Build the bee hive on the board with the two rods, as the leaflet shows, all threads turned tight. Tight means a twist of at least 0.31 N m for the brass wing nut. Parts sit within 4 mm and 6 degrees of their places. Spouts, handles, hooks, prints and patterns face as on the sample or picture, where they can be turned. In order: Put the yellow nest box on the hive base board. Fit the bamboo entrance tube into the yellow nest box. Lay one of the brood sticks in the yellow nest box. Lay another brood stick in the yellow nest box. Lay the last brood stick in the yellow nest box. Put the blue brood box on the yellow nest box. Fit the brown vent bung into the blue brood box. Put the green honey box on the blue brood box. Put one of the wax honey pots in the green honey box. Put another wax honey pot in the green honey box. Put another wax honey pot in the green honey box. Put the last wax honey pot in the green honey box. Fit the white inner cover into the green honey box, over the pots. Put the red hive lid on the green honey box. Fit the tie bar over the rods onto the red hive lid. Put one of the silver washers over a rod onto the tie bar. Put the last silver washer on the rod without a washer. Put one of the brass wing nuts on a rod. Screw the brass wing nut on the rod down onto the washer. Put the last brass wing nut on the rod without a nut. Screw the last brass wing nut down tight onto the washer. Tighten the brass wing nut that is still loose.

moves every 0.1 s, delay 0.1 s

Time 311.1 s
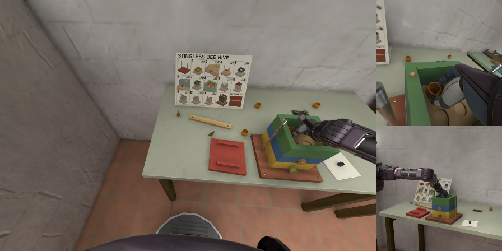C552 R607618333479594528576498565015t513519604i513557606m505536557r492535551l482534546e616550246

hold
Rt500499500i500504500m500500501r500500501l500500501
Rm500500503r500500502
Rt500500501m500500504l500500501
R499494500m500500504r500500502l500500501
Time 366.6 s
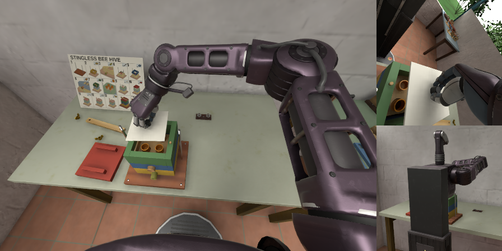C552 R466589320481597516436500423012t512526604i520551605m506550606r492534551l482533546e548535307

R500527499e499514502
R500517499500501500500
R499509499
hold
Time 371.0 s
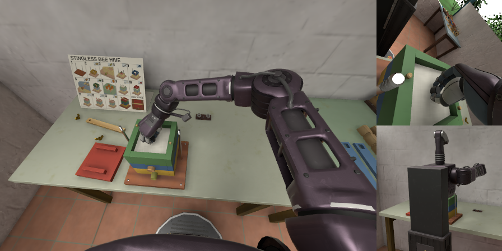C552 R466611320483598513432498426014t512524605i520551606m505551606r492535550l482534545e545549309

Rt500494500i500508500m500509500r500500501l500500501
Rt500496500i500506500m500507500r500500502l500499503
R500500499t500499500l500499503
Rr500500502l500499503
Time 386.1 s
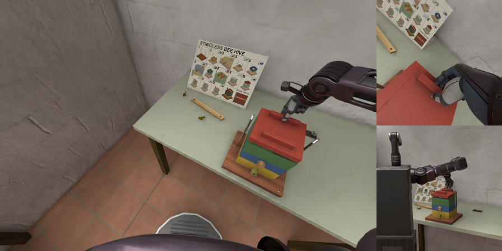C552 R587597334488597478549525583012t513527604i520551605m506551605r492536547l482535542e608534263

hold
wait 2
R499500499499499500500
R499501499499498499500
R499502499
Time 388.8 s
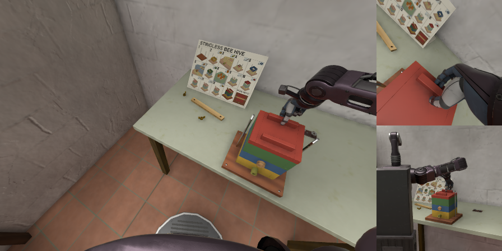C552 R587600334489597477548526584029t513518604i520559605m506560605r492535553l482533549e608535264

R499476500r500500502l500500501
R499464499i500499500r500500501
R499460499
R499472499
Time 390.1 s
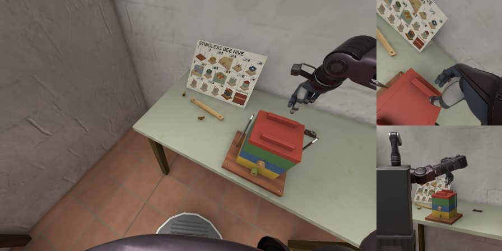C552 R586585334488597477548526584028t513519604i520560606m506560605r492534555l482533550e607530263

B518540469
B522548463
B525553458
B527557454
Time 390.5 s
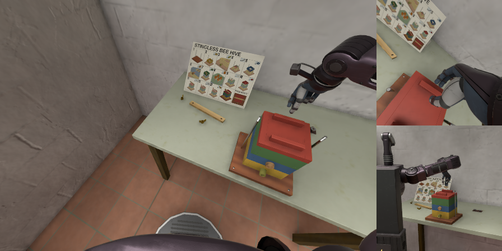C552 R586584334489597477548526584028t513519604i520560606m506560605r492534555l482533550e610530263

B529561451
B529562451
B528561452
B527559453
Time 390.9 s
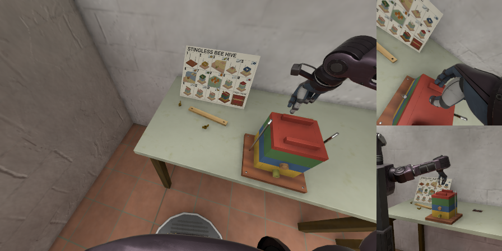C552 R587584334489597477548526584028t513519604i520560606m506560605r492534555l482533550e611530263

B525554457
B523548461
B518540468
B514532475
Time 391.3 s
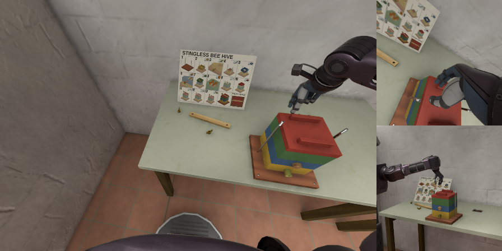C552 R588584334489597477548526584028t513519604i520560606m506560605r492534555l482533550e611530262

R500499498 B510523483
B505513490
hold
hold
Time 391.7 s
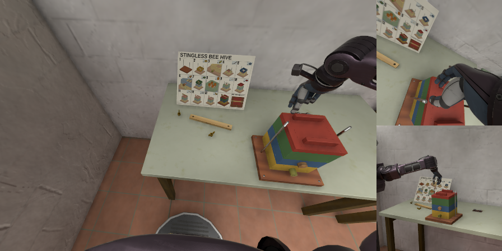C553 R587584334489597477548526584028t513519604i520560606m506560605r492534555l482533550e609530261

hold
hold
hold
hold
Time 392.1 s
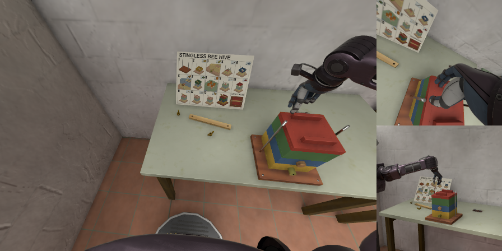C552 R587585334489597477548526584028t513519604i520560606m506560605r492534555l482533550e608530262

hold
hold
R485513509502499499500t500496500i500504500m500504500
R471527519503498498500
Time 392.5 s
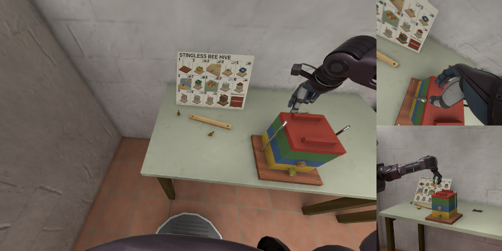C552 R587585334489597477548525584028t513519604i520560606m506560605r492534555l482533550e608530262

R463535525504497498500
R464535526504497498500t500498500
R466534524505497498500
R466534523505497498500e477510532
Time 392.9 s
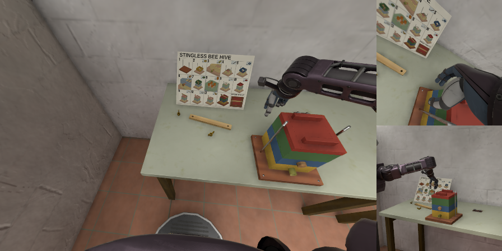C552 R573599344493598482545520587036t513515604i520564606m506564605r492534555l482533550e602533274

R465534523505497499500
R465534523505497499500
R465534523505497498500
R465534523505497498500
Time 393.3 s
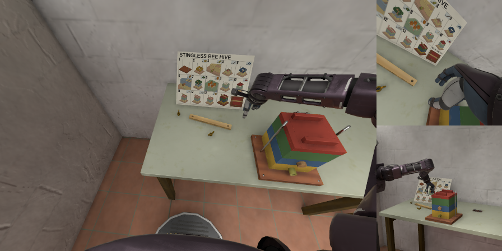C552 R558614355495599488541513590037t513515604i520564606m506564605r492534555l482533550e591538288

R465534523505497499500
R466534524505497499500
R466534524505497498500e460525521
R467533523505497498500
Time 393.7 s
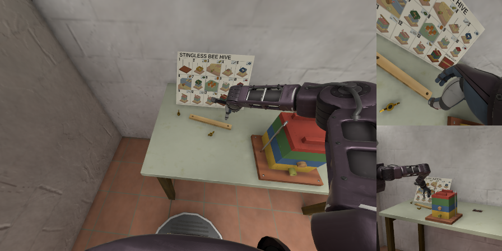C552 R544628365498600493538507592037t513515604i520564606m506564605r492534555l482533550e577549299

R469530521505497499500
R473526518504498499500
R480519515503499499500
R485514511
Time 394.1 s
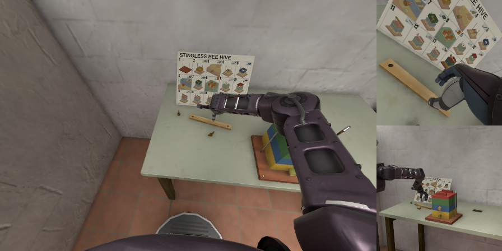C552 R531642374500600499534501594037t513515604i520564606m506564605r492534555l482533550e558563305

R492507505e489512500
R496502501e498509499
R500500500501500500500
hold
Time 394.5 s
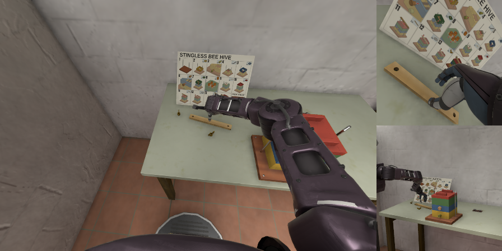C552 R529644376500600499534501594037t513515604i520564606m506564605r492534555l482533550e556566305

hold
hold
R499510499
R499520500
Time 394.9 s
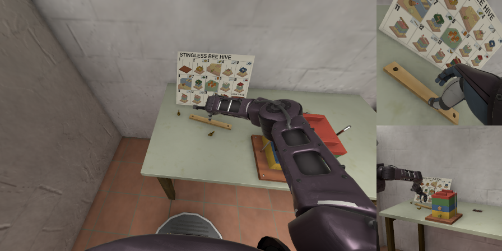C552 R530644376500600500534500594037t513515604i520564606m506564605r492534555l482533550e556566305

R499522500
R499517500
R500513499
R499510498
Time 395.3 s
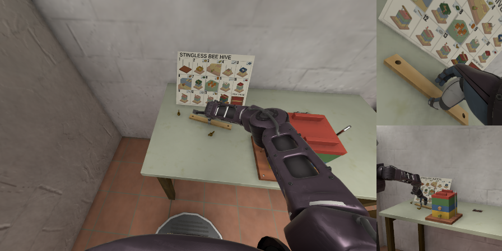C552 R530653376500600500534500594037t513515604i520564606m506564605r492534555l482533550e551574303

R499505499
hold
hold
hold
Rt500510500i500493500m500489500
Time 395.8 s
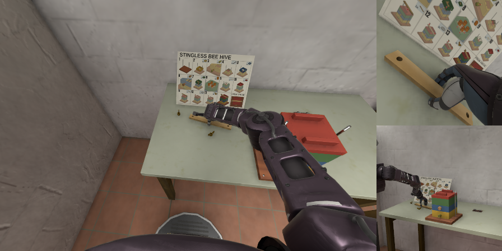C552 R530655376500600500534500594037t513515604i520564606m506564605r492534555l482533550e550575303

hold
Rt500505500i500493500m500494500
Ri500498499
R499500499t501507498i499497499m499496498r500500499l500500499
Rt501510498i499497499r500500498l501500498
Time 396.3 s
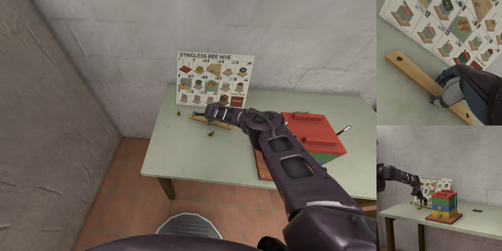C552 R530655376500600500534500594026t513519605i520558606m506557606r492534555l482533550e550575303

R499494499i499496499m500495498
R500484499i500496499r500500498l501500498
R502472498r500500498l500500498
R505464495500499499500r500500498l500500498e523470504
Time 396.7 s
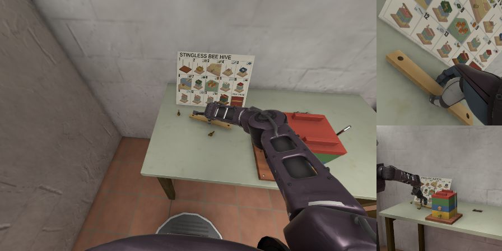C552 R530651376500600500534500594025t513520605i520557605m506557606r492534553l483533547e554571304

R509457492500498500500e529463502
R514453490500498500500t500509498r500500498l500501498
R517451488500498500500
R518450487499497500500
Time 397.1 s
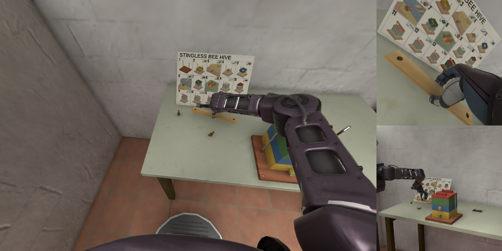C552 R534636374500600501532499595025t513520605i520557605m506557606r492534551l482533546e564560304

R519449486499496500500r500501498l500501499
R519450486e530465484
R519449486500497500500e527466483
R519449486500497500500e526468480
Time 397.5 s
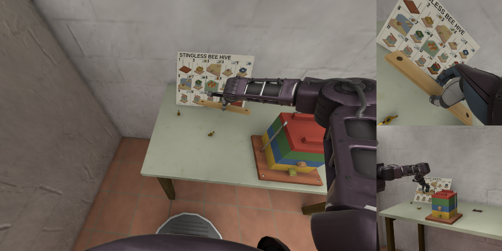C552 R542615368500600501528499596024t513520605i520557605m506557606r492535548l482534544e578546299

R520451485499497500500
R522454485499497500500
R525461483500497500500
R531470479500497500500
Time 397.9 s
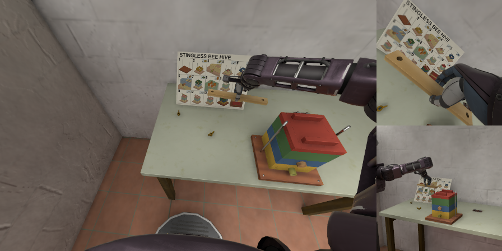C552 R552593362500600500524500597024t513520605i520557605m506557606r492535548l482534544e592533287

R536480475499497500500e529493466
R541490472499497500500e530499462
R544496471500497500500e530506459
R544499471500497499500e528510457
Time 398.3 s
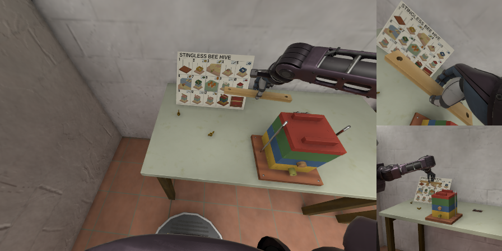C552 R566586353500600500520500598024t513520605i520557605m506557606r492535548l482534544e601531275

R545500470500497499500e525512455
R545500469500497500500
R545499469499497500500
R545499470499497500500
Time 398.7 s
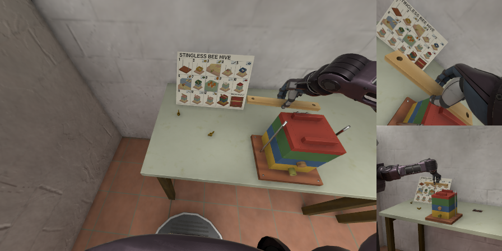C552 R588586339500600501515499599024t513520605i520557605m506557606r492535548l482534544e613538252

R543500472
R539501474500498499500
R531504479500498499500
R520507486
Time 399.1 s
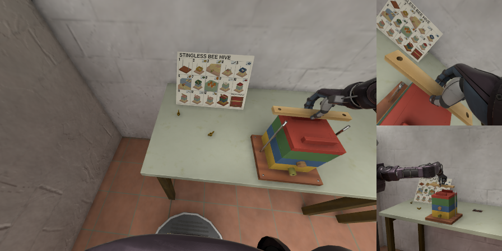C552 R603587329500600500512500599024t513520605i520557605m506557606r492535548l482534544e616544240

R511507492
R504504497
R501501499
hold
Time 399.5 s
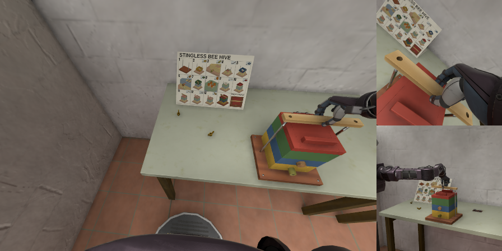C552 R610589325500600500511500599024t513520605i520557605m506557606r492535548l482534544e617546235

R499499500500499500500
hold
hold
hold
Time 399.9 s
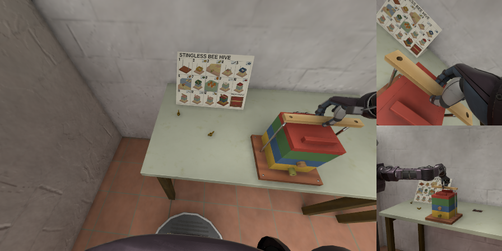C552 R610589325500600500510500600024t513520605i520557605m506557606r492535548l482534544e617546235

hold
R498500500
R498500501
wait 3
R499503500499501499500
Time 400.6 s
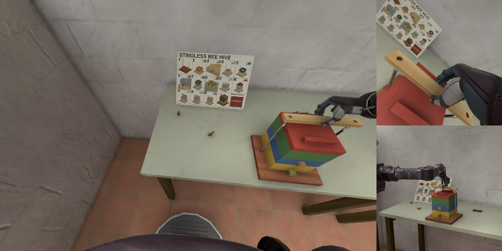C552 R610589326500600500510500600024t513520605i520557605m506557606r492535548l482534544e617546236

R499505500
R498504500
R498501500499500500500
R499500500
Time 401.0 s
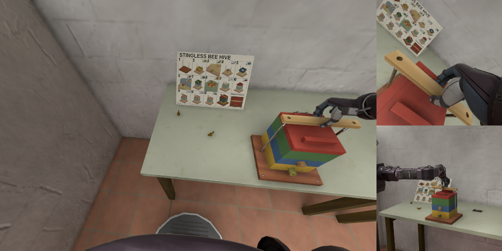C552 R610591326501600499511501599024t513520605i520557605m506557606r492535548l482534544e617546236

hold
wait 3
R499500500
R499501499
R499502498
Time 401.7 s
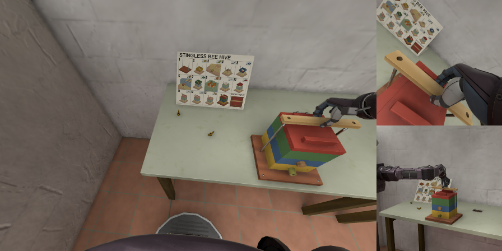C552 R610591326501600498511502599024t513520605i520557605m506557606r492535548l482534544e617546237

R499501499
hold
R499500501
R499500501
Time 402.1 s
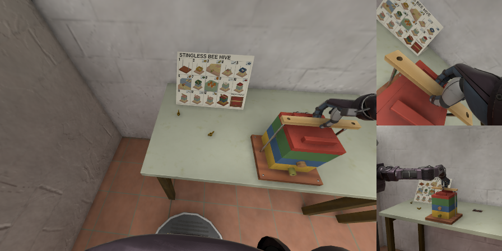C552 R610592325501600498511502599024t513520605i520557605m506557606r492535548l482534544e617546237

R498500501
R497500501
R497500500
R498500498
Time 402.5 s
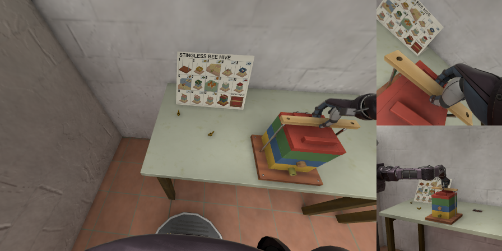C552 R610592326501600498511502599024t512520605i520557605m506557606r492535548l482534544e617546237

R499500498
R499500498t502509498i500497500m499495498
R500500499
R500500500
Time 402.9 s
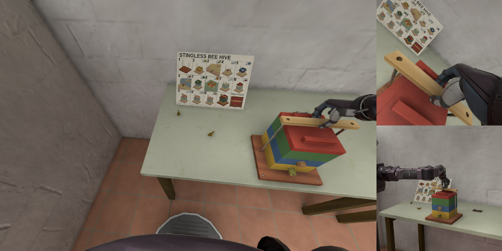C552 R610592325501600498511502599025t513520605i520558606m505557605r492535548l482534544e617546236

R499501501
R498502501
hold
hold
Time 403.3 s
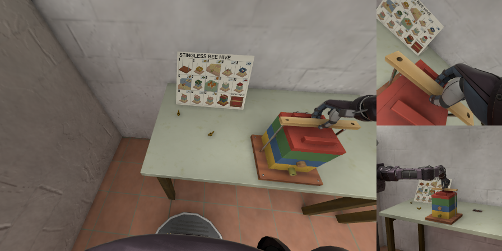C552 R610593326501600498511502599025t513520605i521558606m505557605r492535548l482534544e617546237

hold
R499497500500500501500
R499495500
R499494500501500501500
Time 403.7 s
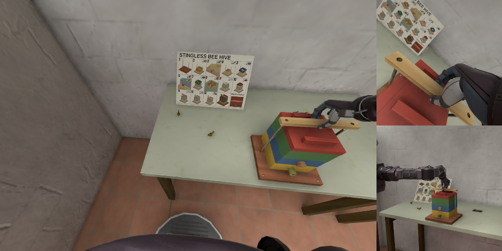C552 R610593326500600498510502599025t513520605i521558606m505557605r492535548l482534544e617546237

R499495499501499502500
R499497499
hold
R499499500
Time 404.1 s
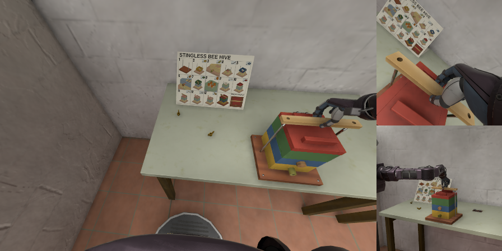C552 R610591325498600499509501600024t513520605i521558606m505557605r492535548l482534544e617546236

Rt499509498i499496499m500495499
hold
hold
R499500500500499500500
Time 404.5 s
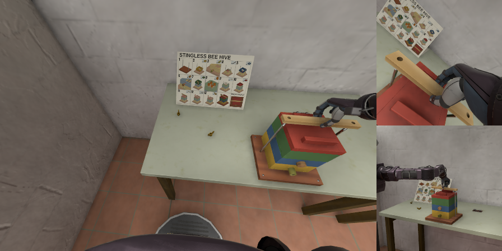C552 R610591325498600499510501600024t512520605i520558606m505557606r492535548l482534544e617546236

R499500500500498501500
hold
R499499500
hold
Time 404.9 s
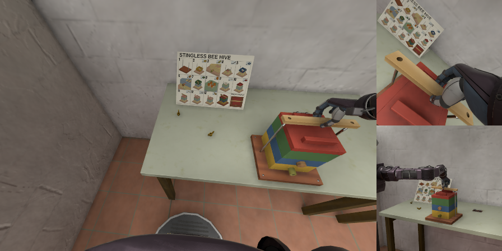C552 R610591326497600499508501600024t512520605i520558606m505558606r492535548l482534544e617546236

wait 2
R498499499500501499500
R498499499501503497500
hold
R499500500500501499500
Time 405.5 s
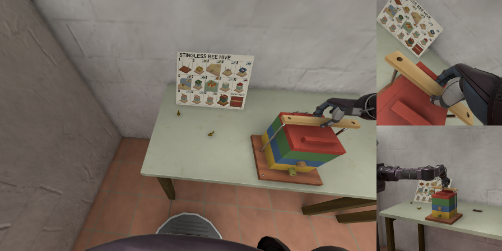C552 R610591325499600500510500599024t512520605i520558606m505558606r492535548l482534544e617547236

hold
hold
hold
R498500499
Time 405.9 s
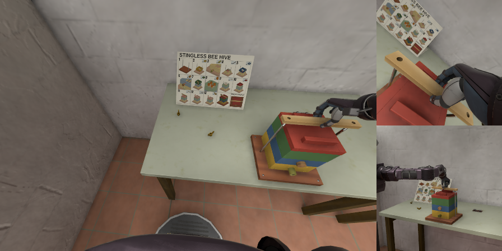C552 R610591326499600500510501599024t512520605i520558606m505558606r492535548l482534544e617546236

hold
R498501499
R499501499
hold
R500500500
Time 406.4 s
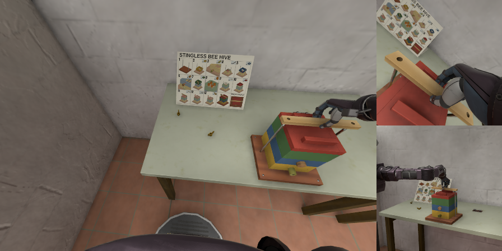C552 R610592325499600500510501599024t512520605i520558606m505558606r492535548l482534544e617547236

R499500501
R499500502500500499500
R498500502
R497500500
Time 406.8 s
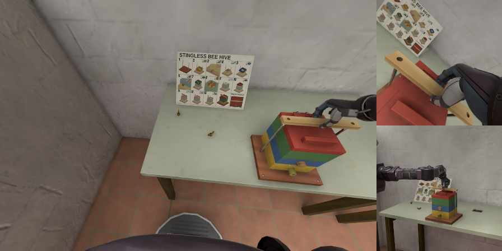C552 R610592326500600500510500599024t512520605i520558606m505558606r492535548l482534544e617547236

R497500499
R497500498
R498500498
R499500498
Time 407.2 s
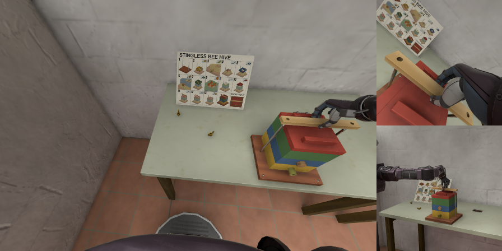C552 R610592325500600500511500599024t512520604i520558606m505558606r492535548l482534544e617547236

R500500499
R501500500
R500501501
R498501501
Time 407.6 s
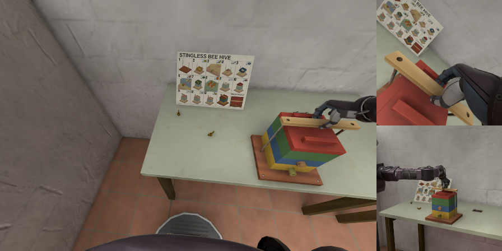C552 R610593325500600500510500599024t512520604i520558606m505558606r492535548l482534544e617547236

Rt502509498
R498500500
hold
hold
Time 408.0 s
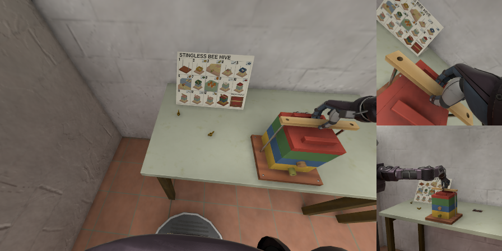C552 R610593325500600500510500599024t513520605i520558606m505557606r492535548l482534544e617547236

R499504500
R499509499
R499511499
R499510500
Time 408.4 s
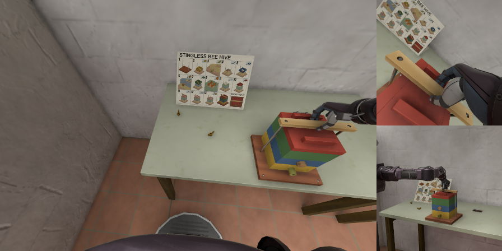C552 R610596325500600499510501599024t513520605i520558606m505557606r492535548l482534544e617547236

R498509500
R498509500
R499508500
R499506500
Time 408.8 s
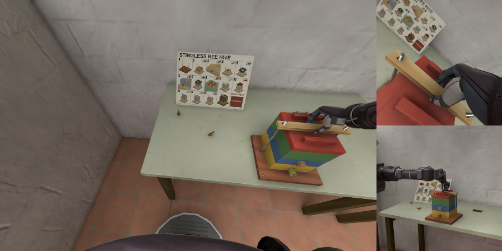C552 R610600325500600500510500599024t513520605i520558606m505557606r492535548l482534544e617547236

R499503499500501500500
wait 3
Rt500504499i500498500m500497499
Rt499500500i500499500m500499500
Rt500498500i500502500m500502500
Rt500496500i500505500m500505500
